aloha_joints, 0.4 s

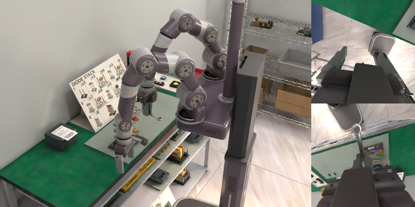R joints -52 26 19 102 0 33 -112, 298 118 225, 1 0 -100, 27 96 0, 13. L joints 44 20 42 106 0 12 -43, 279 398 139, 0 0 -100, 0 -100 0, 94. Torso joints 832. Base. Camera -354 1568 1324, 32 -77 -55, -92 -39 0
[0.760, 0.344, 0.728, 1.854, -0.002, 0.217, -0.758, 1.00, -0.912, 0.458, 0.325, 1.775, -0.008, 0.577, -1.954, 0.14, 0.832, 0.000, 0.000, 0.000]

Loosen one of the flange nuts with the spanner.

[0.760, 0.343, 0.728, 1.855, -0.002, 0.216, -0.758, 1.00, -0.877, 0.501, 0.331, 1.742, -0.009, 0.560, -1.988, 0.00, 0.832, 0.000, 0.000, 0.000]
